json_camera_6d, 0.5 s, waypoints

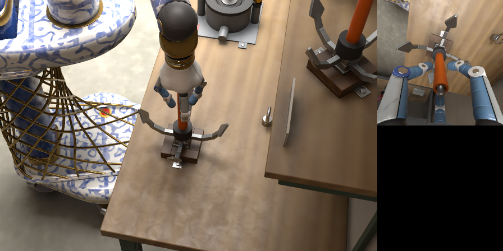R -13 -43 1211, 3 60 80, 92 29 -25, 35, tips 0 -26 146, 22 12 146, -22 12 146. Base. Camera 1127, 0 -58 -81
{"arm": {"position": [-0.013, -0.043, 1.211], "rotation": [0.384, -0.747, 0.543, 0.923, 0.292, -0.251], "gripper": 0.035, "thumb": [0.000, -0.026, 0.146], "index": [0.022, 0.012, 0.146], "middle": [-0.022, 0.012, 0.146]}, "base": [0.000, 0.000, 0.000]}

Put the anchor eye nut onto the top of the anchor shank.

{"arm": {"position": [0.010, -0.101, 1.162], "rotation": [0.367, -0.754, 0.545, 0.929, 0.272, -0.250], "gripper": 0.053, "thumb": [0.000, -0.034, 0.146], "index": [0.030, 0.018, 0.147], "middle": [-0.030, 0.017, 0.146]}, "base": [0.000, 0.000, 0.000]}
